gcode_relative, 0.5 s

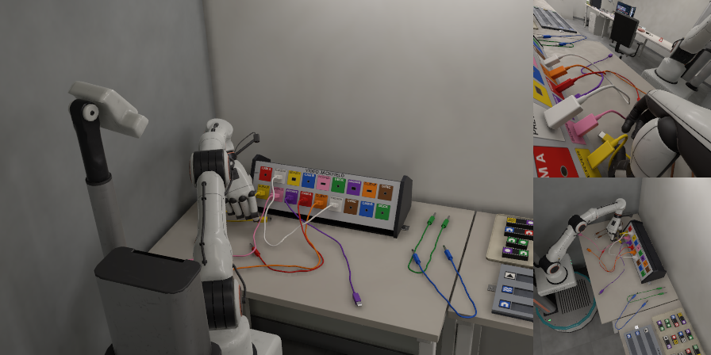R 627 153 26, 13 -21 -97, -85 -53 0, 13, tips 24 42 155, 24 92 156, 9 62 105, -14 57 94, -30 56 85. Base. Camera -967 -631 1178, 79 36 -50, 38 -92 -7

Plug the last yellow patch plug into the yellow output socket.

G91 G1 X5.9 Y-4.4 Z-16.5 A-2.7 B-2.0 C-11.6 S14.5
M100 (thumb) 0.3 -2.3 -0.1
